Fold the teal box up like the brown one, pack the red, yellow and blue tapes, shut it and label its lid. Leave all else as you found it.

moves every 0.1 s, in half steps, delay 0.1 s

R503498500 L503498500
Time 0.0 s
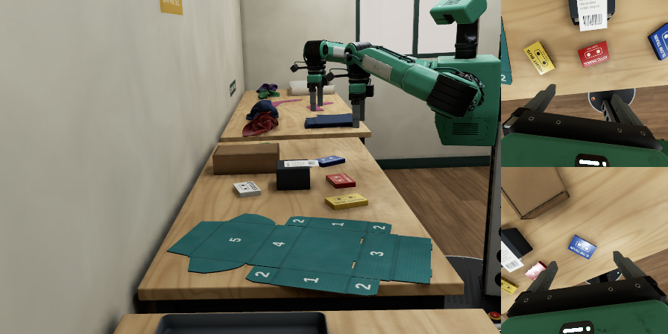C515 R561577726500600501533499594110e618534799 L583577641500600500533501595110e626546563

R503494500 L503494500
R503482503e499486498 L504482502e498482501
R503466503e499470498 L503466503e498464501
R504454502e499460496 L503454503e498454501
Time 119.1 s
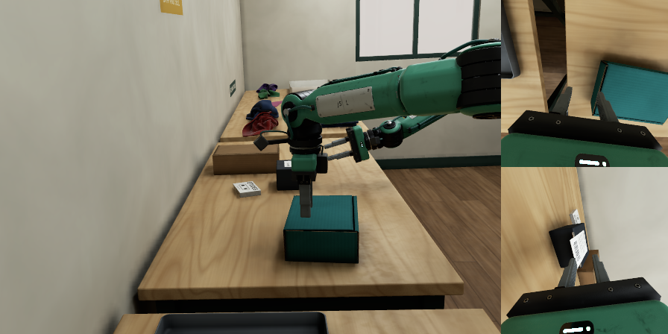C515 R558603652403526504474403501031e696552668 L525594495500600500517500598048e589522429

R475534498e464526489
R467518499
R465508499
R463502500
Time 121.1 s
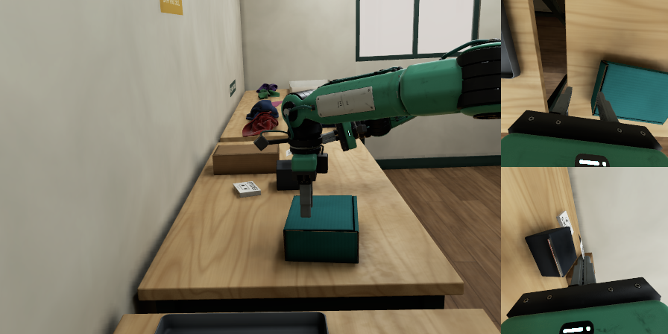C515 R548593652403526504474403501000e687547667 L525594495500600500517500598048e589522429

R501496455500502500500
R502496409e468496493
R500496389500502500500e457496489
R500496392500504500500e451502486
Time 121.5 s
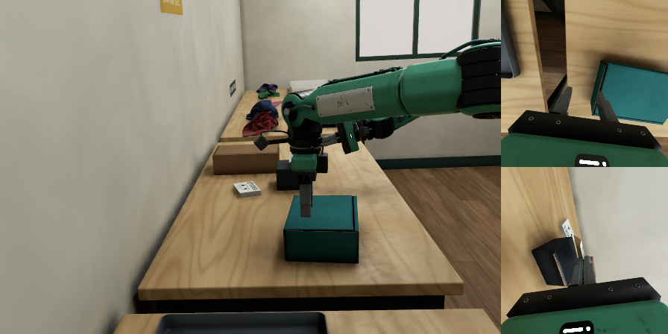C515 R548593643404526505474403502000e685546667 L525594496500600500517500598048e589522429

R501498394500504500500e449508483
R501498394500502500500
R501496394500502500500
R501496394500504500500
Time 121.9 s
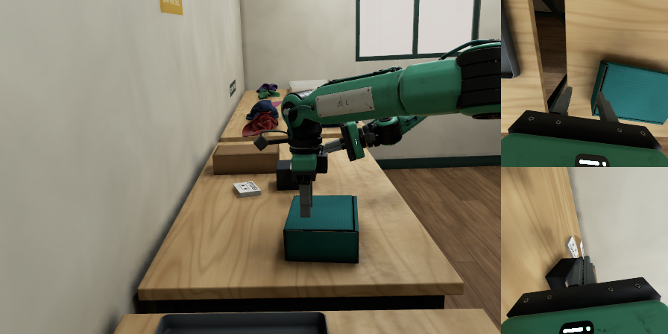C515 R547593618404526507474403502000e675547664 L525594496500600500517500598048e589522429

R500496392e432516466
R500498392500502500500e429512463
R501496394500502500500
R501496394500504500500
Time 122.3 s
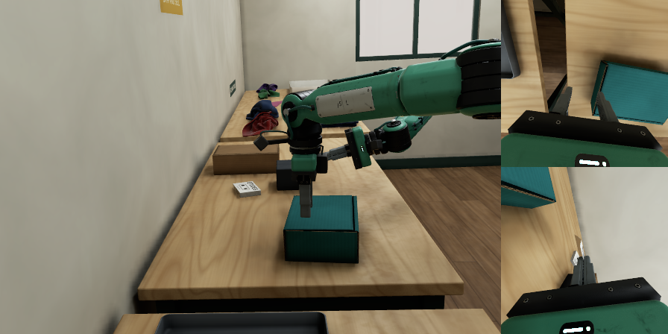C515 R547593595404526510474403503000e662550657 L525594495500600500517500598048e589522429

R501498394
R501498394500502500500e428522440
R503498395500502500500e427520433
R501496397500504500500e430520431
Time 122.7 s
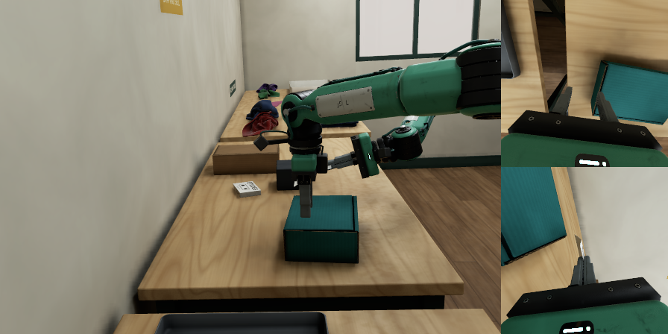C515 R547592573404526512474403503000e647556647 L525594495500600500517500598048e589522429

R501498397500504500500e434522425
R501498394e437524417
R501498394501502502500e442524413
R501500399500504500500e447522414
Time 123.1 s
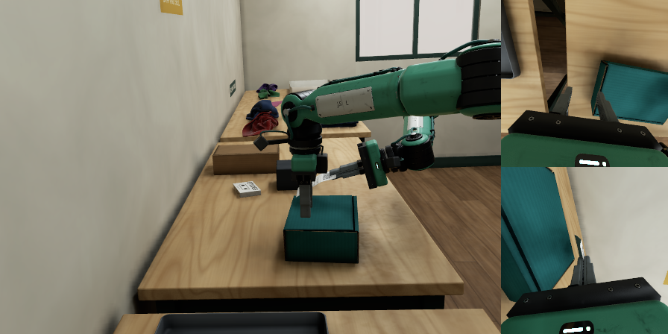C515 R547592550404526514474403504000e633560631 L525594495500600500517500598048e589522429

R501512421e462526425
R502526443500502500500e477526446 L502498506
R504540473e492524470 L504502541
R506548492 L504508578
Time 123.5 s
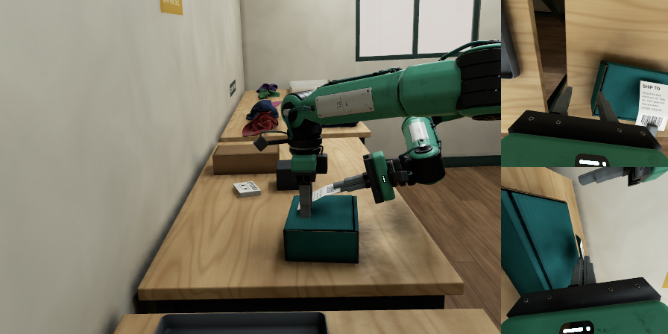C515 R547596534405526516474403504000e624565615 L525594496500600500517500598048e589523429

R510548502 L502512598
R510540502 L501512599
R508524501 L504512597e498518602
R504506499 L504512594
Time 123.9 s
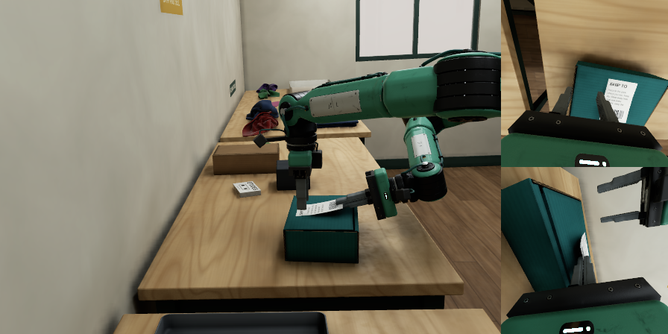C515 R548606534405526516474403504000e626571613 L525597517501600500517500598048e587526446

L501510594
L504518588
L512536558
L521552524500498503500
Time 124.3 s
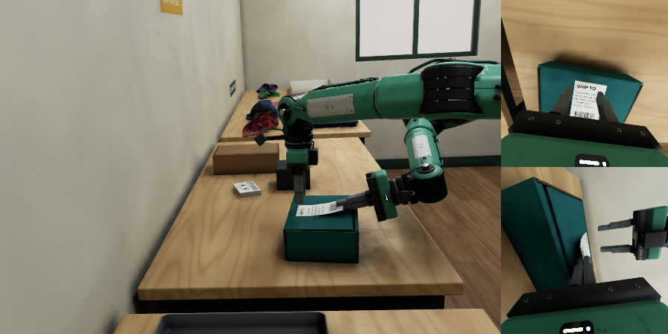C515 R548606534405526516474403504000e626571612 L526601536501600500517500598048e589531467

L515550503
L506536498
L502516499
L502512499
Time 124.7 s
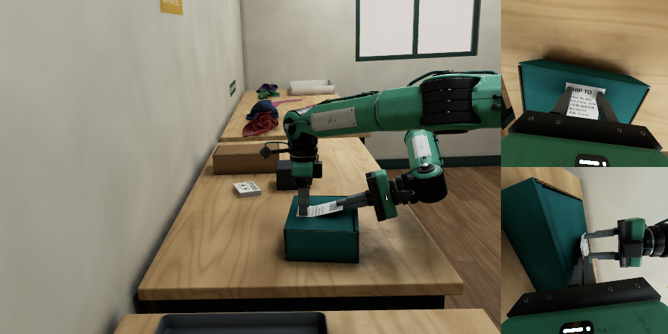C515 R548606534405526516474403504000e626571613 L528610538499600500516500599048e589536469

hold
hold
R502492499500500500512
R506486498
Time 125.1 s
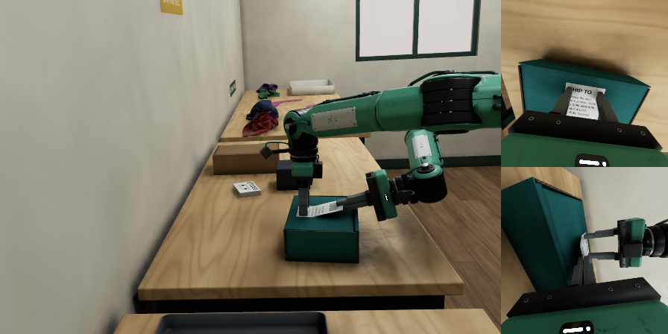C515 R548606534405526516474403504001e626571613 L528610538499600500516501599048e589537470

R527486495
R550488491500500500506e502500506
R560480491
R561470488500500500512 L504508499
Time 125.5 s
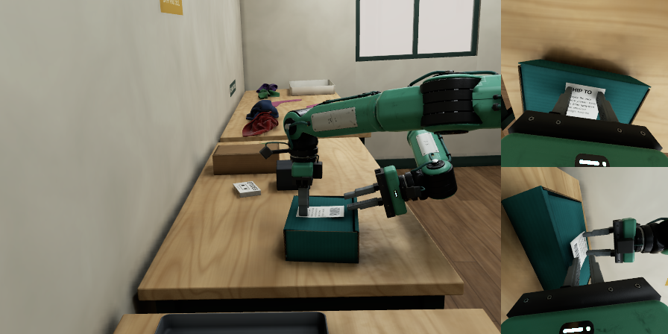C515 R555603533405526516475403504018e626571613 L528610538499600500516501599048e589537470

R563458488 L513496497e497490497
R562454489 L525484495
R543466492 L539484493
L546496489502500499500
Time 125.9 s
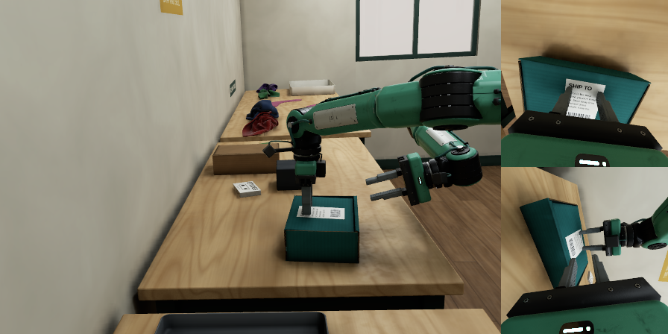C515 R567596531405526516474404505030e626570614 L530609538499600500517501599048e589534467

L535512491
L515520495
L506516498
L507508499
